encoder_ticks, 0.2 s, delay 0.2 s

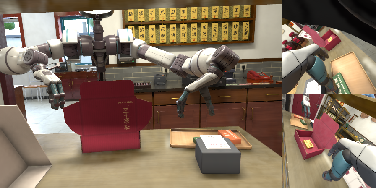R joints 86 66 -71 121 58 -51 31, 672 -207 177, 13 7 -99, 86 50 15, 66, tips 21 15 153, 30 101 155, 6 101 155. L joints 83 39 -43 54 94 -93 -91, 844 383 134, 13 -3 -99, 10 99 -2, 113, tips 21 9 153, 30 -125 155, 6 -125 155. Torso joints 498. Base. Camera 1620 1 386, -96 18 -19, 19 98 -4
3029,2795,1235,3425,2710,1469,2400,66,21,15,153,30,101,155,6,101,155,2997,2495,1562,2662,3120,990,1014,113,21,9,153,30,-125,155,6,-125,155,498,0,0,2048

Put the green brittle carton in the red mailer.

3029,2795,1235,3425,2710,1470,2399,66,21,15,154,30,101,155,6,101,155,3042,2452,1551,2505,3089,981,912,113,21,8,153,30,-125,155,6,-125,155,498,0,0,2048
